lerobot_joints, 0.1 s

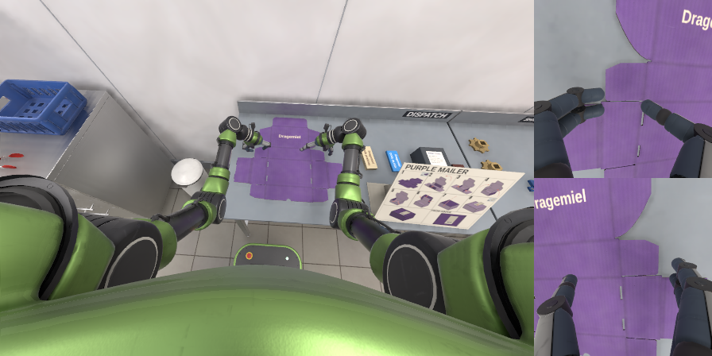R joints 10 23 78 48 -96 83, 643 -214 70, 21 11 -97, 2 -99 -10, 126, tips 0 -75 146, 12 74 147, -12 74 147. L joints -3 22 76 49 -85 89, 645 85 52, 20 -16 -97, -3 -99 16, 45, tips 0 31 130, 12 -31 131, -12 -31 131. Torso joints 643. Base. Camera 98 4 828, 44 3 -90, 7 -100 0
{"right_j1.pos": 9.6, "right_j2.pos": 22.6, "right_j3.pos": 78.3, "right_j4.pos": 47.6, "right_j5.pos": -95.9, "right_j6.pos": 82.6, "right_grip.pos": 100, "right_thumb_x.pos": 0.0, "right_thumb_y.pos": -74.9, "right_thumb_z.pos": 145.6, "right_index_x.pos": 11.5, "right_index_y.pos": 73.7, "right_index_z.pos": 146.7, "right_middle_x.pos": -11.5, "right_middle_y.pos": 73.7, "right_middle_z.pos": 146.7, "left_j1.pos": -3.3, "left_j2.pos": 21.9, "left_j3.pos": 75.5, "left_j4.pos": 48.7, "left_j5.pos": -84.6, "left_j6.pos": 88.6, "left_grip.pos": 35, "left_thumb_x.pos": 0.0, "left_thumb_y.pos": 31.2, "left_thumb_z.pos": 129.7, "left_index_x.pos": 11.5, "left_index_y.pos": -30.6, "left_index_z.pos": 130.5, "left_middle_x.pos": -11.5, "left_middle_y.pos": -30.6, "left_middle_z.pos": 130.5, "t1.pos": 643.5, "forward.pos": 0.0, "left.pos": 0.0, "turn_left.pos": 0.0}

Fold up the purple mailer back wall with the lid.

{"right_j1.pos": 9.5, "right_j2.pos": 22.4, "right_j3.pos": 77.1, "right_j4.pos": 47.5, "right_j5.pos": -95.0, "right_j6.pos": 81.6, "right_grip.pos": 100, "right_thumb_x.pos": 0.0, "right_thumb_y.pos": -74.8, "right_thumb_z.pos": 145.6, "right_index_x.pos": 11.5, "right_index_y.pos": 73.6, "right_index_z.pos": 146.8, "right_middle_x.pos": -11.5, "right_middle_y.pos": 73.6, "right_middle_z.pos": 146.8, "left_j1.pos": -3.2, "left_j2.pos": 22.0, "left_j3.pos": 73.8, "left_j4.pos": 48.8, "left_j5.pos": -83.5, "left_j6.pos": 87.3, "left_grip.pos": 36, "left_thumb_x.pos": 0.0, "left_thumb_y.pos": 30.5, "left_thumb_z.pos": 128.9, "left_index_x.pos": 11.5, "left_index_y.pos": -30.8, "left_index_z.pos": 130.6, "left_middle_x.pos": -11.5, "left_middle_y.pos": -30.8, "left_middle_z.pos": 130.6, "t1.pos": 643.6, "forward.pos": 0.0, "left.pos": 0.0, "turn_left.pos": 0.0}
